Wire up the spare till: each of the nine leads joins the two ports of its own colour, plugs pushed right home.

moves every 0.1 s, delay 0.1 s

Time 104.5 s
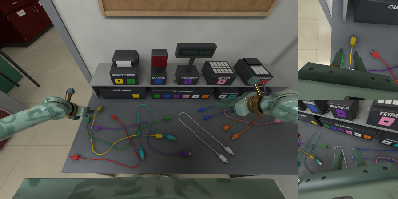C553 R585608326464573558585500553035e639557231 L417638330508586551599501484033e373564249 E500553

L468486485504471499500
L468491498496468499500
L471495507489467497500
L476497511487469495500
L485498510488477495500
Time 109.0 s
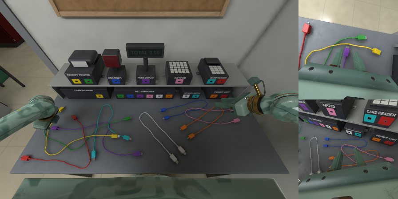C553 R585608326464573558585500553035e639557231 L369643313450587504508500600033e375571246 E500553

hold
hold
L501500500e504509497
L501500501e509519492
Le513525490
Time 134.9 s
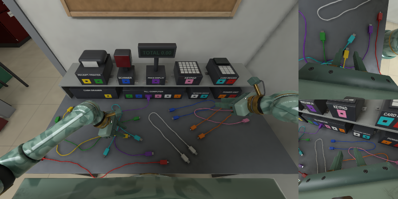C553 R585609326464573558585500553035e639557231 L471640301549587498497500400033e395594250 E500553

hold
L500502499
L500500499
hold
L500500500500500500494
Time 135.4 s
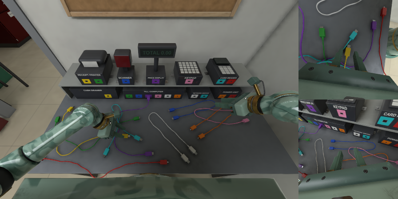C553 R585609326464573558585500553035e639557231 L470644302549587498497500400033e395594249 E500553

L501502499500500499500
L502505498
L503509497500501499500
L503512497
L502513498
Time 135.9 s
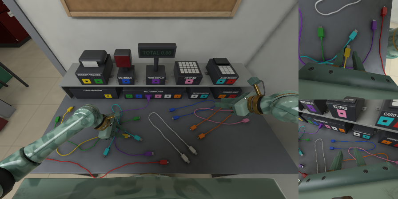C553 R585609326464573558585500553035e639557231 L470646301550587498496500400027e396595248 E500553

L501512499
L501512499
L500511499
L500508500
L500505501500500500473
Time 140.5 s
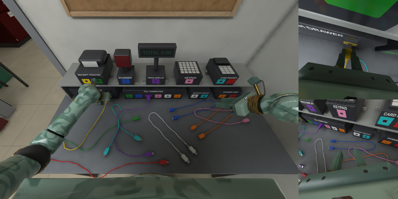C553 R585608326464573558585500553035e639557231 L435648360499587550600501500018e411598264 E500553

L500501509
L500501511501500500500
L499502511
L499502511
L499502509
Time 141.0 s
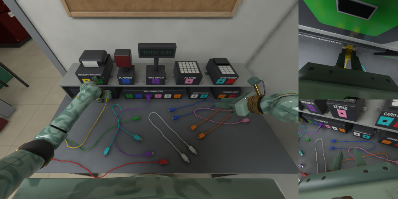C553 R585608326464573558585500553035e639557232 L435648364500587550600501500018e413597268 E500553

hold
L499502509
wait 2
L499501507
L499501505
L499500502501499500500
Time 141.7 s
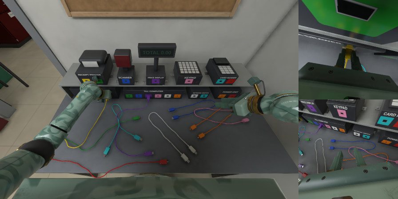C553 R585608326464573558585500553035e639557232 L435648363499587550600501500018e413597268 E500553

L499500499500499500507
L500500499
L500499498500500500515
L500497497
L499493495
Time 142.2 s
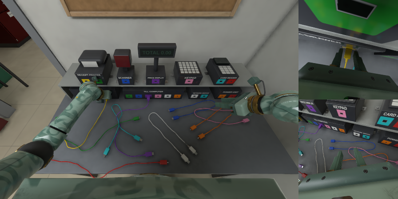C553 R585608326464573558585500553035e639557231 L435647362499587550600501500033e413597267 E500553

L500486489
L499479480
L496476470
L491478462
L481482459499502500500
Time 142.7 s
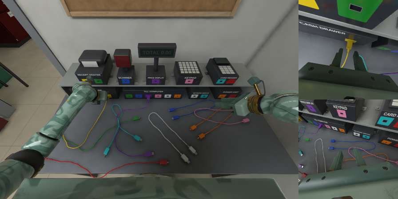C553 R585608326464573558585500553035e639557231 L433638352499586550600501500033e408598260 E500553

L471486459
L462491464499503499500
L456495470499503499500
L452497479500503500500
L449499488500503500500
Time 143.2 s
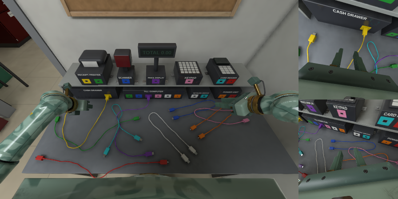C553 R585608326464573558585500553035e639557231 L415632334502587549600500496033e389591242 E500553

L448502499500504500500
L448505509500504500500
L451509518500503500500
L456512523500502500500
L464517523500502501500
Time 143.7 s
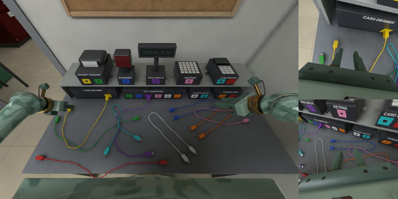C553 R585608326464573558585500553035e639557231 L389635337506587549599499489033e380580238 E500553

L473519519500502501500
L484517511
L493513505
hold
L501502500
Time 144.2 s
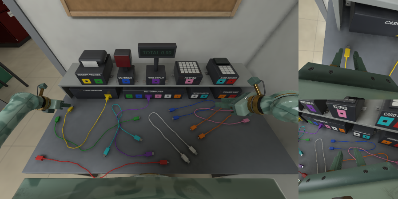C553 R585608326464573558585500553035e639557231 L378644344507587548599500487033e383583247 E500553

L501500500
hold
hold
L500503500
L500507500500499500500
L501512500500498500500
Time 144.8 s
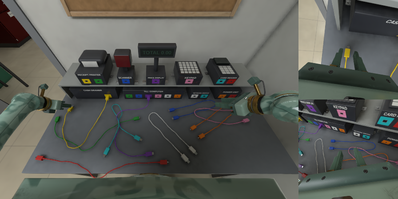C553 R585608326464573558585500553035e639557231 L378645344506587549599500487033e384584247 E500553

L501516500501498500500
L500518501501498500500
L500517500
L500511500
L500507500
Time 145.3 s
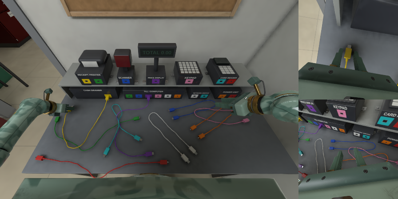C553 R585608326464573558585500553035e639557231 L379653344505587549600500490033e387587248 E500553

hold
hold
L500500499500500500467
hold
hold
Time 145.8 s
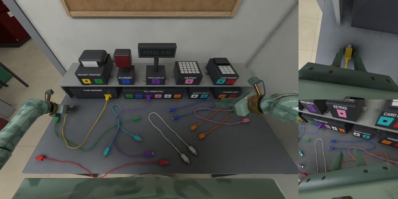C553 R585608326464573558585500553035e639557231 L379655344505587549600500490018e388588249 E500553

hold
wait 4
L501492499
L502484498
L504472495
L509463490500499500500e486488483
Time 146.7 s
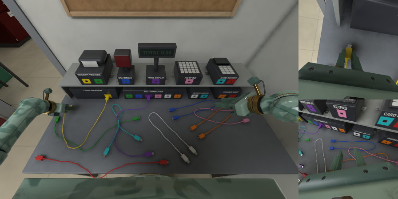C553 R585608326464573558585500553035e639557231 L379650344505587549600500490018e387587248 E500553

L517460482e484486476
L525461476500498499500
L532464475500498499500
L539466479500498499500
L544468487500497499500
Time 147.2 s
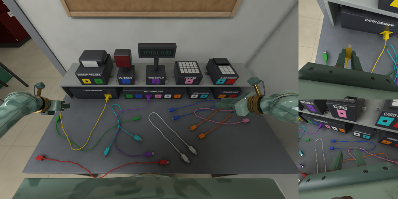C553 R585609326464573558585500553035e639557231 L391630334503586550600501494018e378579236 E500553

L545469497500497499500
L542472508499497500500e509509524
L537476518e515514534
L526483527500498500500
L516491531
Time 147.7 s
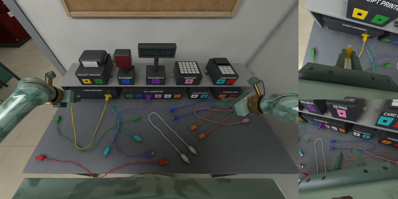C553 R585609326464573558585500553035e639557231 L412615337500587550600501499018e380580244 E500553

L507497526
L503499518
L500500508
L500500502
hold
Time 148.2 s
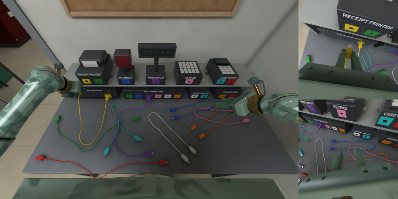C553 R585608326464573558585500553035e639557231 L415614347500586550600500500018e387583256 E500553

hold
L499499503
L498499508
L498499516
L498499521
L498499522
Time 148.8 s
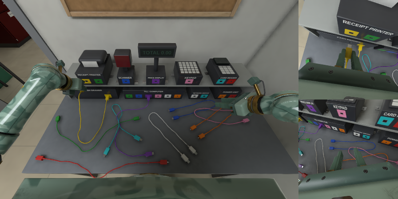C553 R585608326464573558585500553035e639557231 L414614352500587550600500500018e388584259 E500553

L498499520
L499499516501499500500
L500499513
L499499511501500500500
L499500513
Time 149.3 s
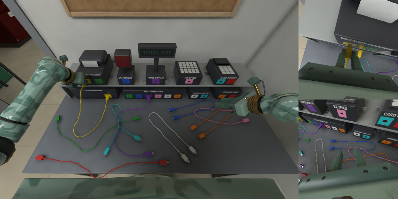C553 R585608326464573558585500553035e639557232 L414614361500587549600500500018e393584267 E500553

L499500516
L498501519504499500500
L498502519
L499505511
hold
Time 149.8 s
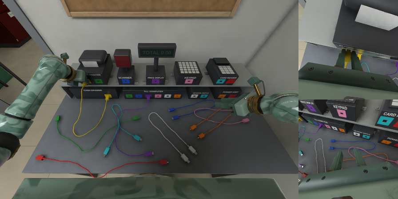C553 R585608326464573558585500553035e639557232 L414614364500586551600500500018e395583269 E500553

hold
hold
hold
L500502506
L500502504
L500501501500500500500
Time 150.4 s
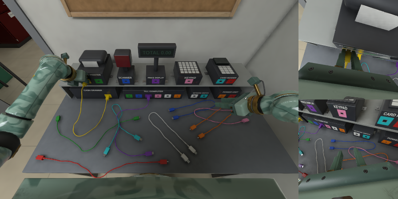C553 R585608326464573558585500553035e639557232 L414614365500586551600500500018e395583270 E500553

L500500499499500500510
hold
hold
hold
hold
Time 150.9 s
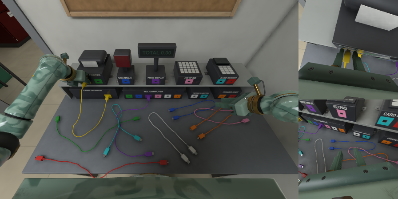C553 R585608326464573558585500553035e639557231 L414614364499586550600500501028e395583269 E500553

L500500499500500500492
hold
hold
L500499499500500500514
L500500498
L499500496
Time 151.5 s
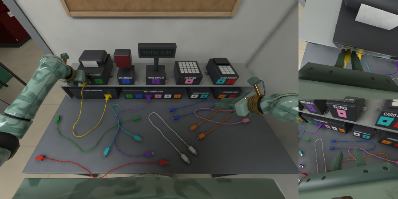C553 R585608326464573558585500553035e639557231 L414614364499586550600500501020e395583269 E500553

L499500496499500499500
L500500496
L500500498499500500500
hold
hold
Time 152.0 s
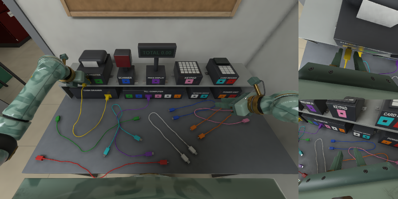C553 R585608326464573558585500553035e639557231 L414614362500587549600500501034e394583268 E500553

L500499499500500500466
hold
hold
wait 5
L500500501
L500500502501500500500
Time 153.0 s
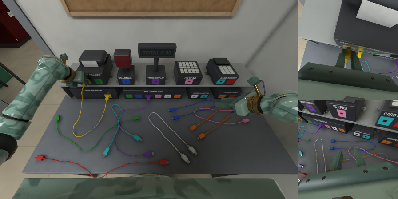C553 R585608326464573558585500553035e639557231 L414614362500587549600500500018e394583268 E500553

L500501505
L499501508502500500500
L499501511
L499502513
L499502513
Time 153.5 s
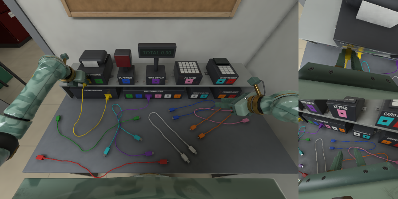C553 R585608326464573558585500553035e639557232 L414614364500587549600500500018e394583270 E500553

L499502512
hold
hold
hold
L499501508
L499501506
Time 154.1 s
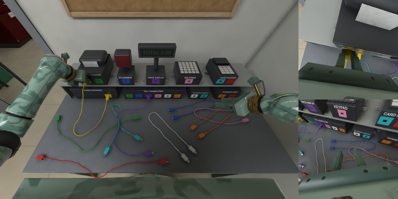C553 R585608326464573558585500553035e639557232 L414614365500587549600500500018e395583271 E500553

L499500503
L500500500501500500506
L500500500
L500499499500500500515
L500497498
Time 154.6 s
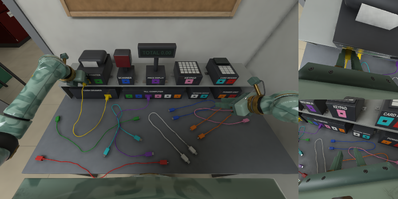C553 R585608326464573558585500553035e639557231 L414614363500587550600500500018e394583269 E500553

L500493496
L500486489
L501480482
L503479471500501500500
L507482462499503500500e481495477
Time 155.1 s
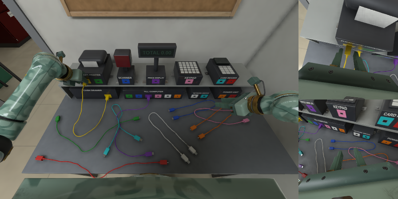C553 R585608326464573558585500553035e639557231 L414609359500587550600500500033e391581266 E500553

L514492456498508500500e482497472
L522502454498512500500
L531512457498516500500
L537518462497519500500
L542522469496522501500
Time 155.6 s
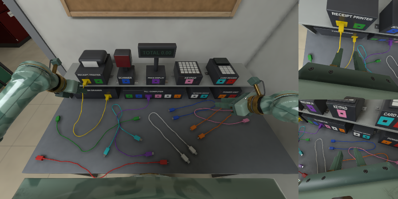C553 R585608326464573558585500553035e639557231 L423606338508587548599500484033e383580253 E500553

L546524475496524501500e512515498
L548525481497526501500e518519504
L549525485497526502500e521519509
L549525487497526502500e523519513
L549525487497527502500e526518514
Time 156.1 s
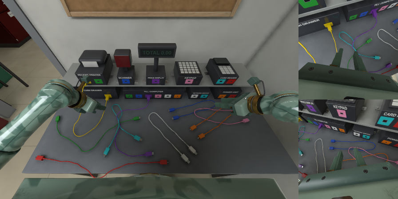C553 R585609326464573558585500553035e639557231 L447619325524590536582500443033e389588252 E500553

L548525491498527502500
L548524497498526503500
L545524506498525503500
L541524514499522502500
L532525517500518502500
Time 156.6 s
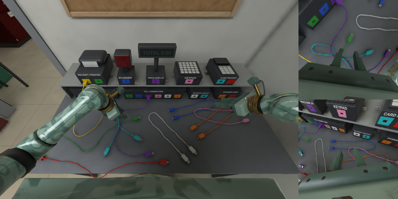C553 R585609326464573558585500553035e639557231 L473633323533593517546500411033e405596263 E500553

L523524516500513502500
L513519510500507501500
L505513505500503500500
L500507502
hold
